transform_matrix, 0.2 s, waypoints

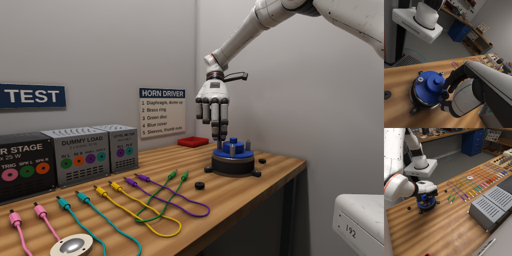R 356 -469 916, -1 1 -100, 12 99 0, 31, tips 21 40 177, 34 93 178, 9 93 178, -14 57 93, -30 55 85. Base. Camera 422 260 1038, 4 -99 -14, -100 -4 0
matrix: -0.993 0.117 -0.008 0.356 0.117 0.993 0.005 -0.469 0.008 0.004 -1.000 0.916; gripper: 0.031; thumb: 0.021 0.040 0.177; index: 0.034 0.093 0.178; middle: 0.009 0.093 0.178; ring: -0.014 0.057 0.093; little: -0.030 0.055 0.085
base: 0.000 0.000 0.000

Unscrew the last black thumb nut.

matrix: -0.993 0.115 -0.004 0.356 0.115 0.993 0.005 -0.469 0.005 0.005 -1.000 0.916; gripper: 0.017; thumb: 0.021 0.048 0.177; index: 0.034 0.085 0.178; middle: 0.009 0.085 0.178; little: -0.030 0.056 0.084
